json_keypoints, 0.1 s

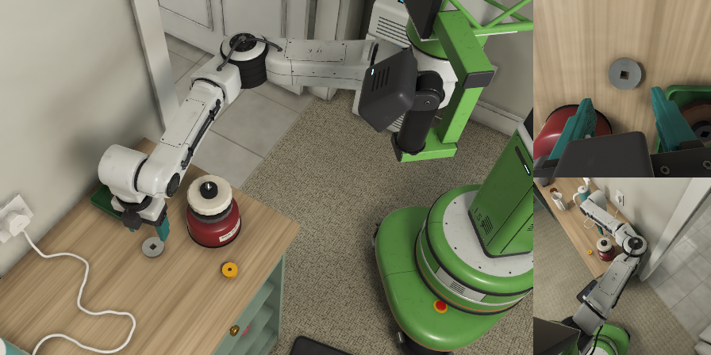R 927 117 91, -1 0 -100, 90 -44 -1, 63. Base. Camera 748 694 1080, -8 -56 -82, -99 14 0
{"arm": {"points": [928.1, 117.6, 211.4, 890.0, 135.5, 91.7, 964.1, 99.0, 91.1]}, "base": [0.0, 0.0, 0.000]}

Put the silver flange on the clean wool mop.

{"arm": {"points": [932.3, 117.8, 181.0, 895.3, 136.8, 61.1, 969.1, 99.7, 60.8]}}
